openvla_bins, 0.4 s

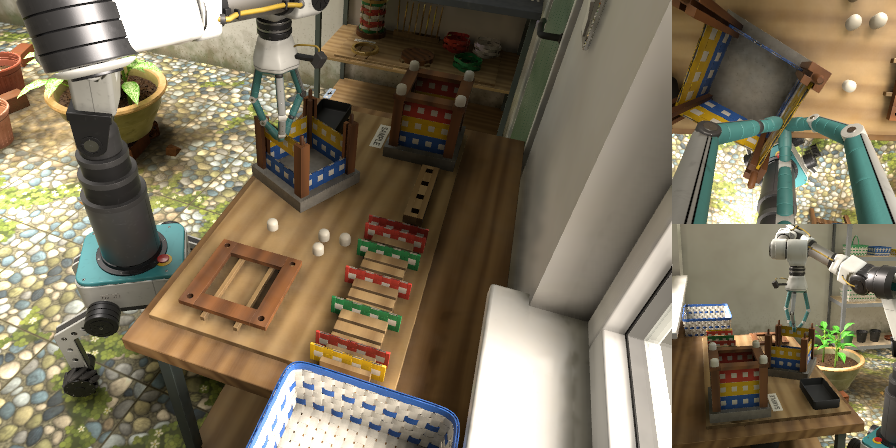R -110 -178 1016, -3 73 68, -74 44 -50, 0, tips 0 -8 199, 4 4 199, -4 4 199. Base. Camera 1481, 5 -75 -67

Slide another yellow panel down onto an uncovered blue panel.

127 141 140 128 128 128 12 128 128 128 128 128 128 128 128 128 128 128 128
